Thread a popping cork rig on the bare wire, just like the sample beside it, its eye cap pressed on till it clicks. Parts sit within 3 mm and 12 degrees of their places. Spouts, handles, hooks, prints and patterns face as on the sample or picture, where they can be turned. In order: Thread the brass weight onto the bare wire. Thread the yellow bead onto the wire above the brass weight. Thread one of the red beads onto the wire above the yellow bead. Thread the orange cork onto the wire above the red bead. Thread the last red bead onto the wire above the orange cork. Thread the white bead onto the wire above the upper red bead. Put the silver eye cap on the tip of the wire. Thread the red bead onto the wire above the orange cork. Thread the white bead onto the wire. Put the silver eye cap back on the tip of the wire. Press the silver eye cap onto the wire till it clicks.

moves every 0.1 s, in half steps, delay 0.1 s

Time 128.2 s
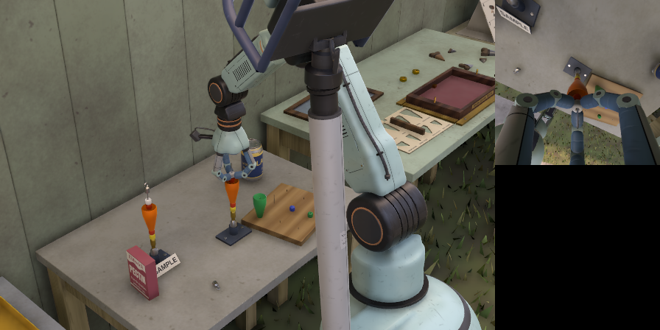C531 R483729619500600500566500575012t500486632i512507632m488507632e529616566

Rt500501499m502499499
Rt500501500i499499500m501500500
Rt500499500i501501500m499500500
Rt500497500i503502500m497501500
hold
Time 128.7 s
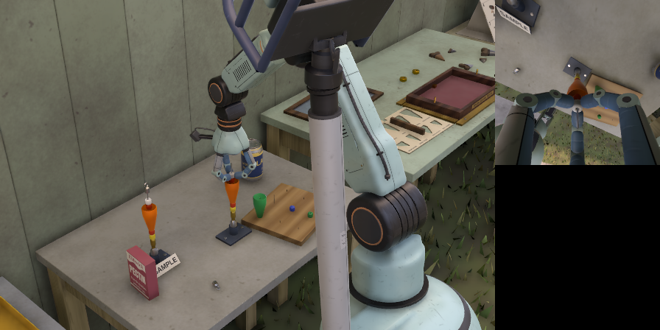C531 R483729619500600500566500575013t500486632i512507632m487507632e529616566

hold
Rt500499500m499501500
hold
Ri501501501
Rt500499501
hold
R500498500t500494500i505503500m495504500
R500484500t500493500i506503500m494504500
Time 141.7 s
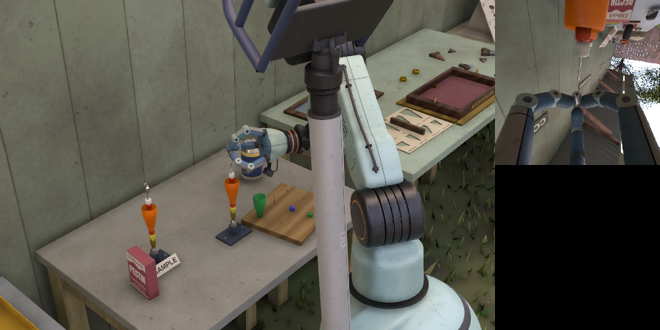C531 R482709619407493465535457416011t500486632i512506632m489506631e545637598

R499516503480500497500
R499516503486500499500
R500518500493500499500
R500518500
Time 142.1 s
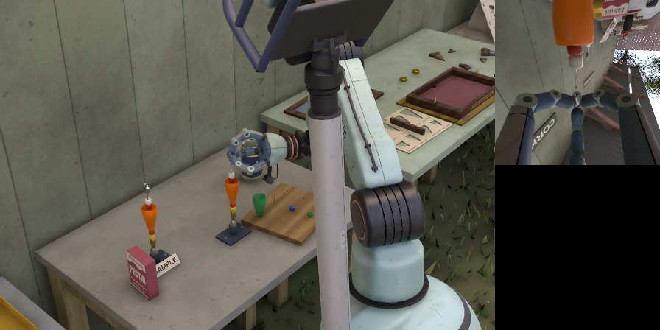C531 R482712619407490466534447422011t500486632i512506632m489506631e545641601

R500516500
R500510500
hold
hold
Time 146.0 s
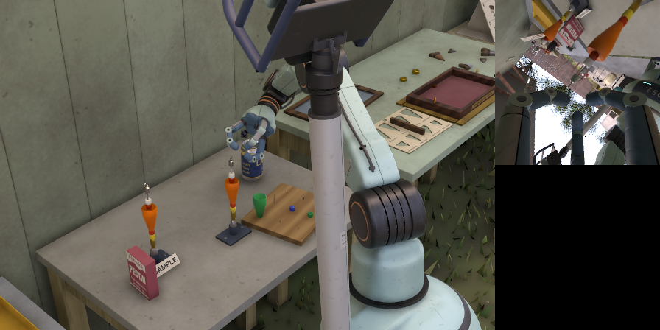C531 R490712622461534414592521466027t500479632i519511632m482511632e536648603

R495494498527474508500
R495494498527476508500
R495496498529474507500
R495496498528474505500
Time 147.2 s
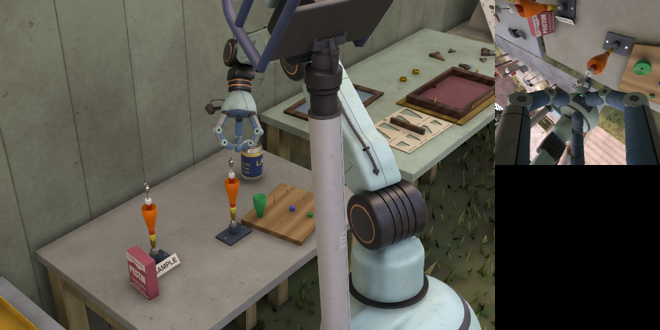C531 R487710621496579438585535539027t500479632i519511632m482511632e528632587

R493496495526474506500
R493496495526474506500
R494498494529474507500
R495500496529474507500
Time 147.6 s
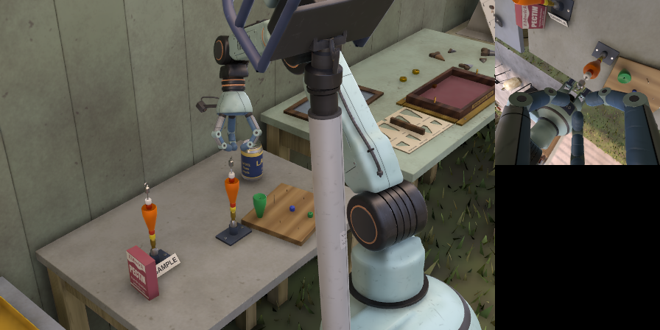C531 R486710621502590456574528561027t500479632i519511632m482511632e528625579

R495498496526476506500
R493498495527476508500
R494500494527474508500
R497500495528474505500
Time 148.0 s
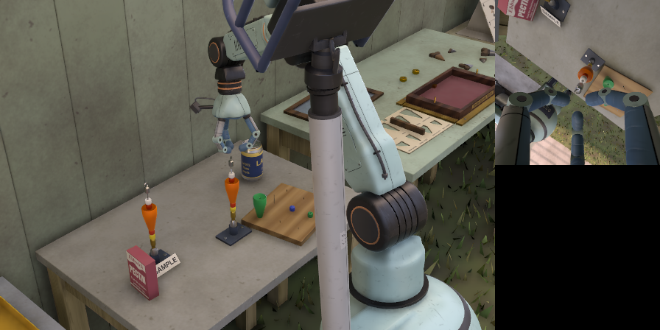C531 R484710620503597476559517579027t500479632i519511632m482511632e530617570

R495500496526476506500
R495502496522480506500
R498504497518484504500
R497514499511490503500
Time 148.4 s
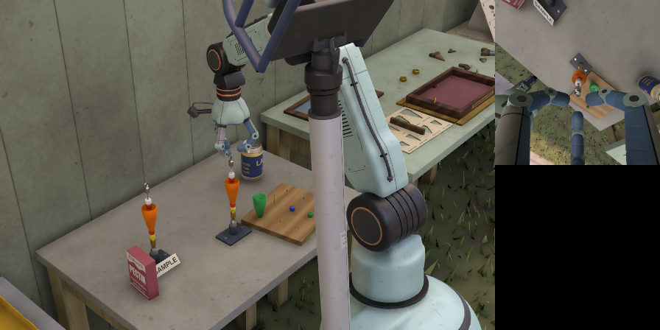C531 R484711620501600495543504590027t500479632i519511632m482511632e533612561

R497524499
R497530499
R500530500
R502530499
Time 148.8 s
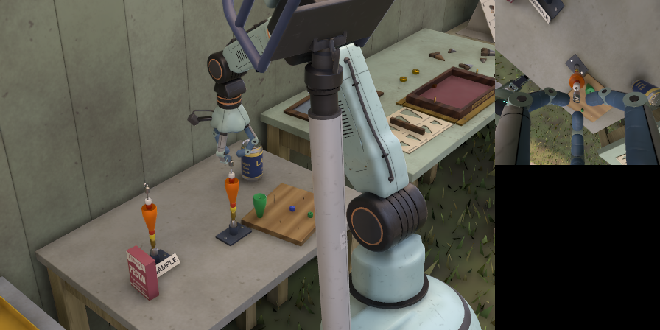C531 R483715620500600500539500592027t500479632i519511632m482511632e533612561

R500526500
R500516500
hold
hold
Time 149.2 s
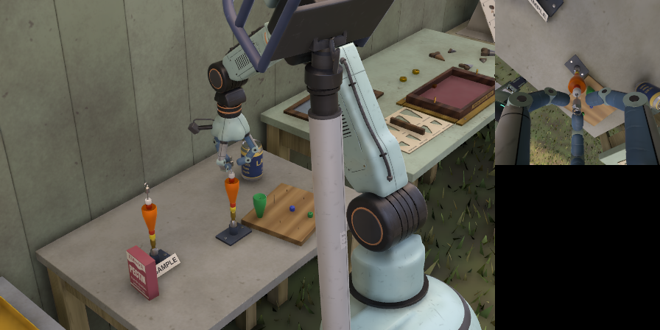C531 R483720620500600500539500592027t500479632i519511632m482511632e531613562

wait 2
Rt500506500i496498500m504498500
hold
Ri496498500m504497500
Rt500504500i496497500m504497500
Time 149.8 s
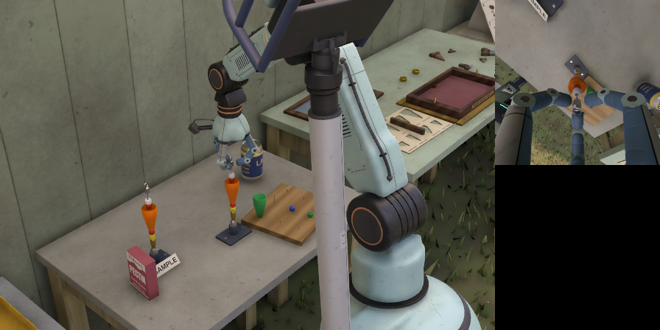C531 R483720620500600500539500592020t500483632i516509633m484509632e532613562

Ri496497500m504497500
Rt500504500i496497500m504498500
Rt500499500i496498500m504498500
Rt500498500i499500500m502499500
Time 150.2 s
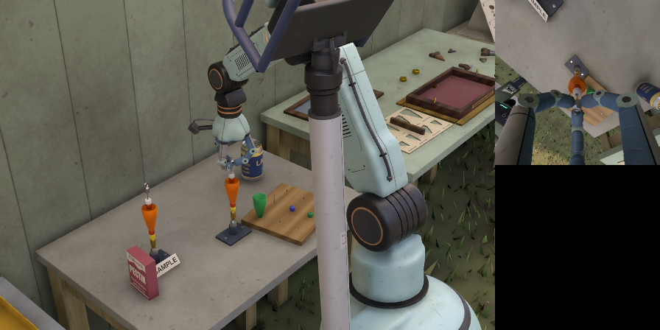C531 R483720619500600500539500592011t500487633i512507633m489506633e532613562

Rt500502499i497499498m502499498
Rt500505498i496498497m503498497
Rt500504498i496498497m504498497
hold
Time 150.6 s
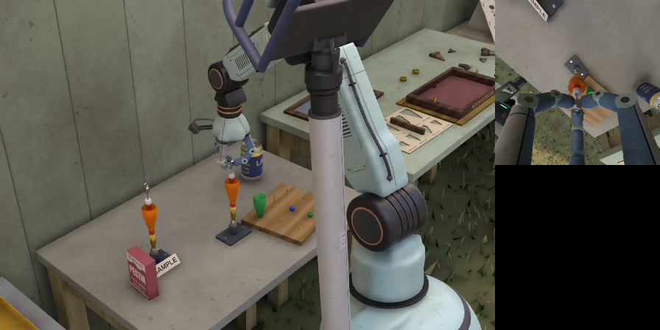C531 R483720620500600500539500592009t500487633i511506633m490506632e532613562

Ri496498497
hold
hold
R500500500500506500500
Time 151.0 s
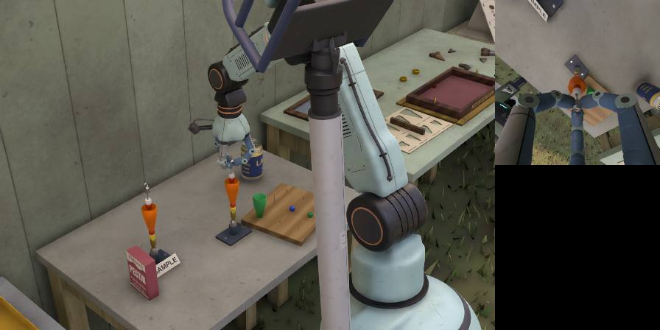C531 R483720619500600500539500592009t500487632i511506632m490506632e532613562

R500500500500512500500
R500500500500518500500
R500500500500526500500
R500500500500532500500
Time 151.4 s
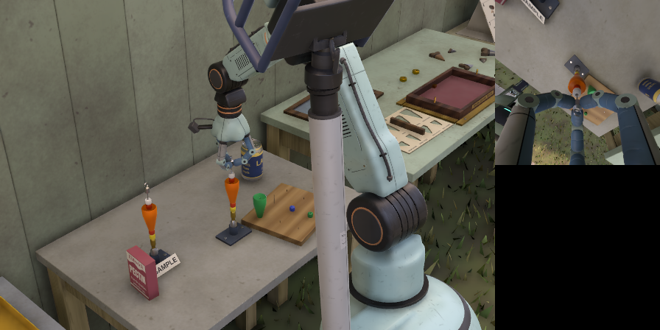C531 R483720619500600500547500588009t500487632i511506632m490506632e532613562

R500500500500534500500
R500500500500534500500
R500500500500534500500
R500500500500532500500
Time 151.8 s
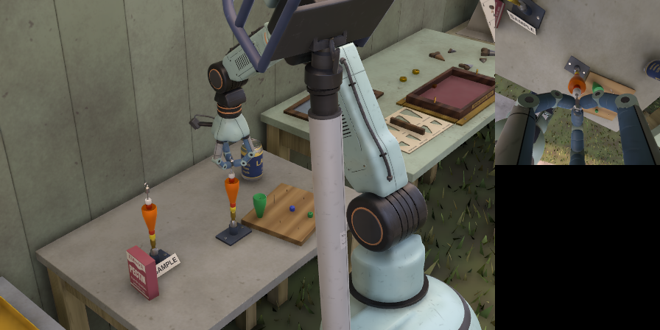C531 R483720619500600500567500574009t500487632i511506632m490506632e531613562

R500500500500528500500
R500500500500522500500
R500500500500514500500
R500500500500506500500
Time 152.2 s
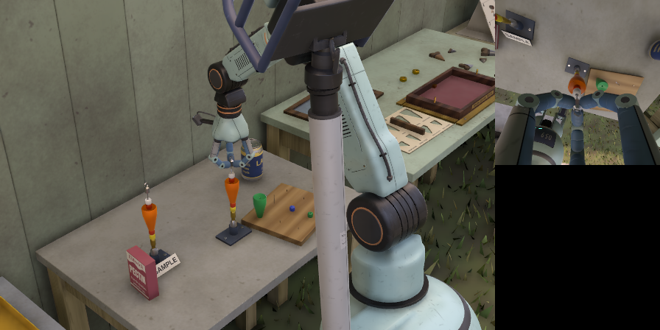C531 R483720619500600500582500558009t500487632i511506632m490506632e531613562

hold
hold
Rt500501499i498499499m502500499
Rt500500501i499500500m501500500
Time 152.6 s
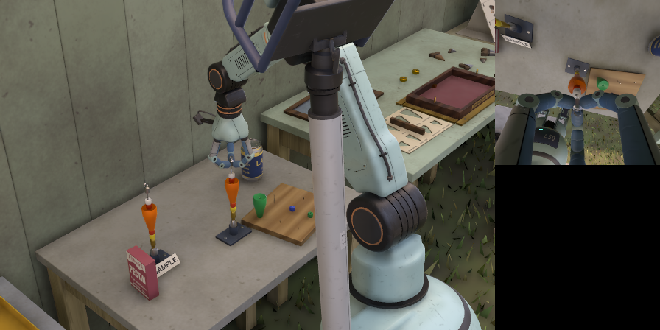C531 R483720619500600500583500556009t500487632i511506632m490506632e531613562

Rt500498500i502501500m498501500
Rt500496500i503502500m497502500
Rt500497499
Rm498501500
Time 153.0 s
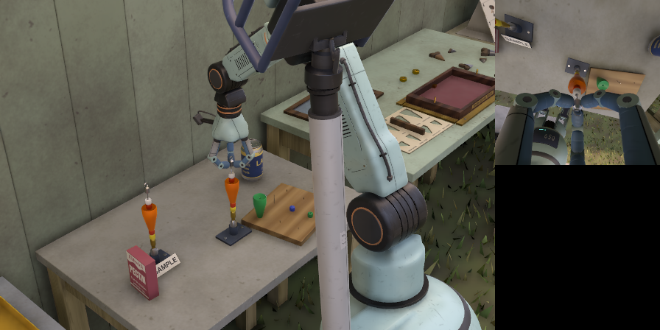C531 R483720619500600500583500556014t500484633i513508633m488507632e531613562

Rm498501500
hold
Rt500500501
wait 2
R500508500t500488500i511506500m490506500
R500518500t500483504i520511509m480511509
R500522500t500482508
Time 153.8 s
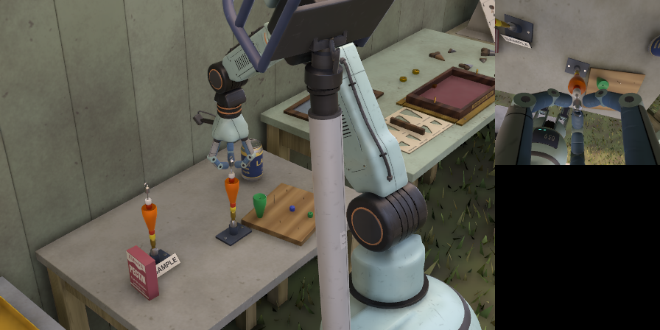C531 R483721619500600500583500556022t500480633i516510633m484510632e531613563

R500522500t500488507i511506506
R500522500
R500522500m499501500
R500522500
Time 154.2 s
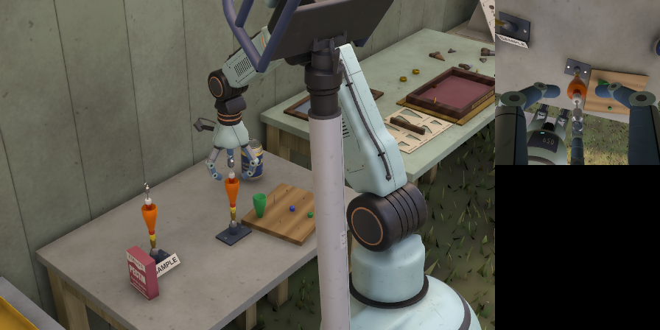C531 R483726619500600500583500556061t500462641i533519641m466519641e530615564

R500520500
R500520500
R500522500t500499500
R500522500
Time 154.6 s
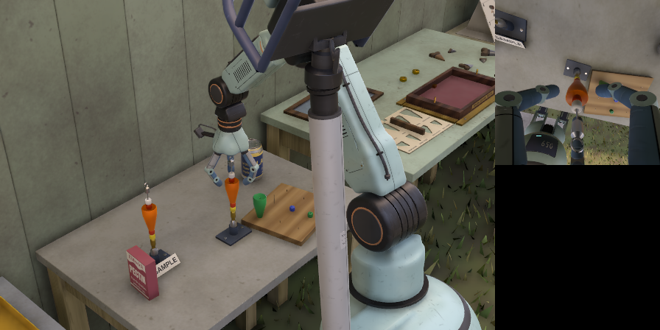C531 R483730619500600500583500556062t500461641i534519641m466520641e528616566

R500520500
R500518500
R500516500
R500516500
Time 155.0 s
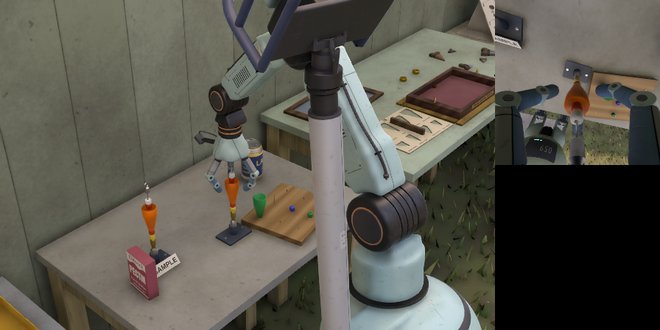C531 R483735620500600500583500556063t500460641i534519641m466520641e527618568

R500516500
R500516500
R502522499
R502526499
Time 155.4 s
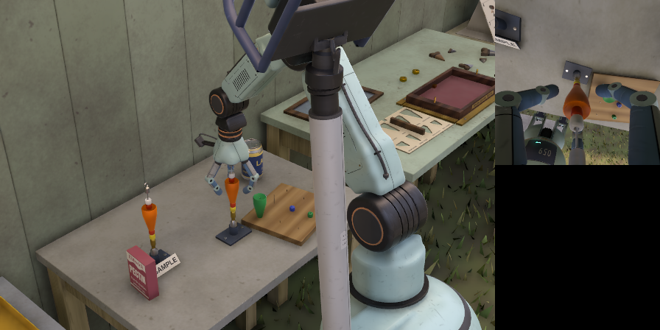C531 R483737620500600501583500556063t500460641i534519641m466520641e526618569

R502530499
R502530499
hold
hold
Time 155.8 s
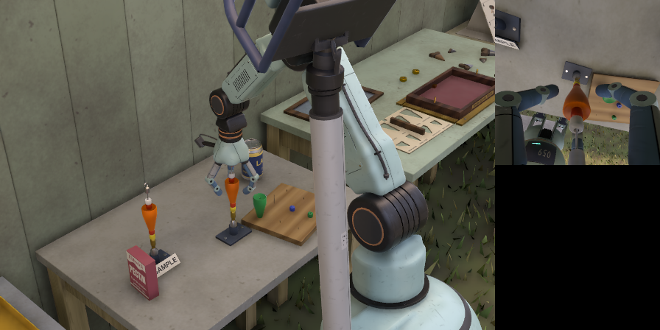C531 R483737620499600501583500556063t500460641i534519641m466520641e526619569

R502510499t500506496i490494491m510494491
R502486499t500512491
R500454500i491495493m509495493
R500428500t500506496i493496498m507496498
R500428500t500503499
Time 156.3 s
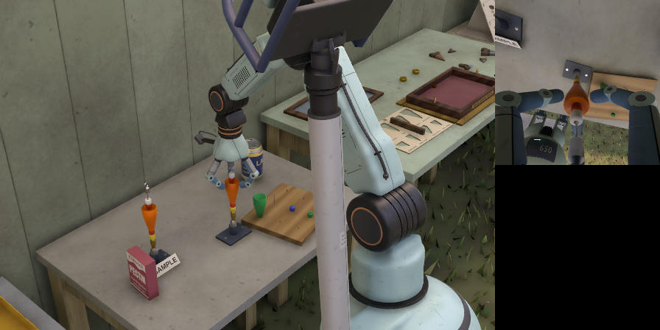C531 R483733620500600500583500556041t500471634i524514633m476514633e528617567

R500446500t500503500i496498500m504498500
R500472500t500505500i496498500m504498500
Rt500506500m504498500
R498500501
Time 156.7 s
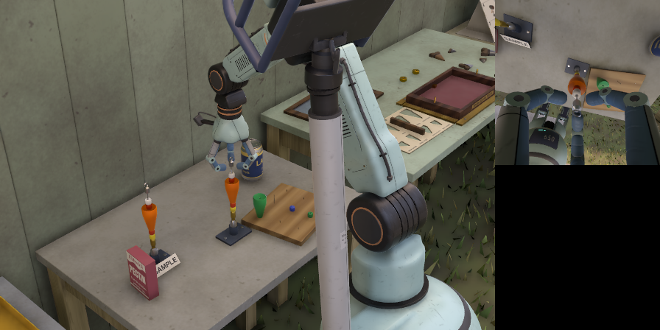C531 R483721619500600500583500556029t500476633i519511633m481511632e531613563

Rt500499500m501500500
R500500500t500502498i494497497m505497497
Rt500502500i499500500m500499500
Rt500504498i496498498m504497498
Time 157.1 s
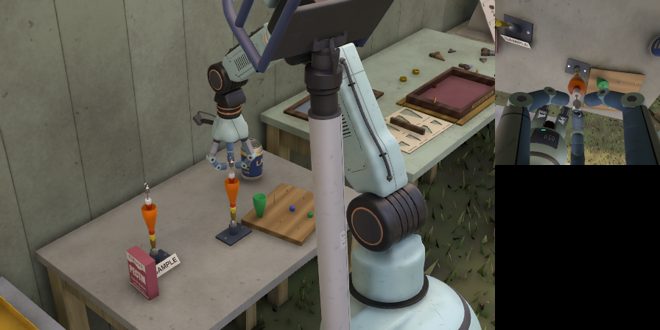C531 R483721620500600500583500556023t500479632i516509632m485509632e531613563

Rt500501500i502501501m498501501
hold
Rt500500501
Rt500504501i497498501m503498501
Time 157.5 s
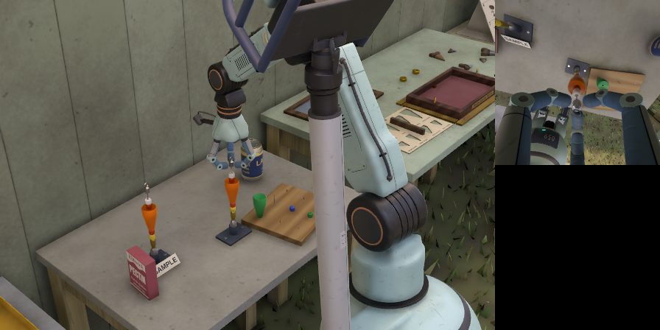C531 R483721620500600500583500556020t500481632i515509632m485509632e531613563

Rt500505501m504498501
Rt500505500i496497500
Rt500505500i495497500m505498500
Rt500499500m505497500
